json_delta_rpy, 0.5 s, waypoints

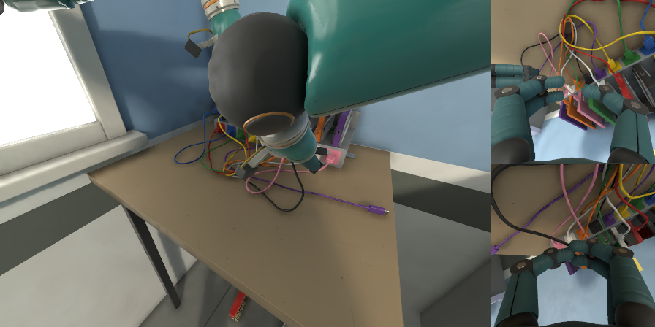R 494 108 89, 78 4 -62, 25 89 38, 0, tips 0 -7 129, 12 3 130, -12 4 131. L 533 222 163, 12 -28 -95, 76 64 -9, 23, tips 0 21 129, 12 -19 131, -12 -20 131. Base. Head 29 32. Camera 187 43 252, 74 40 -53, 48 -88 0

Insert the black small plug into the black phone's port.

{"right": {"position": {"x": -18.9, "y": 68.3, "z": 16.7}, "rotation": {"roll": -7.1, "pitch": -23.6, "yaw": 13.9}, "thumb": {"thumb_x": 0.0, "thumb_y": 9.2, "thumb_z": -6.1}, "index": {"index_x": 0.0, "index_y": -6.1, "index_z": -3.9}, "middle": {"middle_x": 0.0, "middle_y": -7.6, "middle_z": -4.6}}, "left": {"position": {"x": -5.6, "y": -57.8, "z": -6.1}, "rotation": {"roll": -1.8, "pitch": 1.5, "yaw": -8.7}, "thumb": {"thumb_x": 0.0, "thumb_y": -0.5, "thumb_z": 0.2}, "index": {"index_x": 0.0, "index_y": -0.1, "index_z": -0.1}, "middle": {"middle_x": 0.0, "middle_y": 0.5, "middle_z": 0.0}}, "base": {"forward": 0.1, "left": 0.0, "turn_left": 0.0}}
